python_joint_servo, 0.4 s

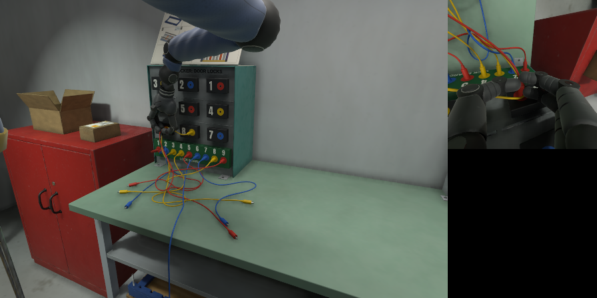R joints 79 20 -90 85 -63 -9 65, 856 107 183, 17 34 -93, 3 94 35, 0, tips 0 -14 159, 15 3 160, -15 12 160. Torso joints 853. Base. Camera -42 -608 464, 86 40 -31, 42 -91 1
arm.servo_j([1.383, 0.345, -1.579, 1.485, -1.091, -0.165, 1.126])
arm.gripper.move(0.000)
arm.move_thumb(0.000, -0.014, 0.159)
arm.move_index(0.015, 0.003, 0.160)
arm.move_middle(-0.015, 0.012, 0.160)
torso.move(0.853)
base.move(0.000, 0.000, 0.000)

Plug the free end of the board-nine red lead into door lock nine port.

arm.servo_j([1.384, 0.338, -1.578, 1.463, -1.088, -0.159, 1.113])
arm.move_thumb(0.000, -0.003, 0.152)
arm.move_index(0.015, -0.003, 0.156)
arm.move_middle(-0.015, 0.003, 0.155)
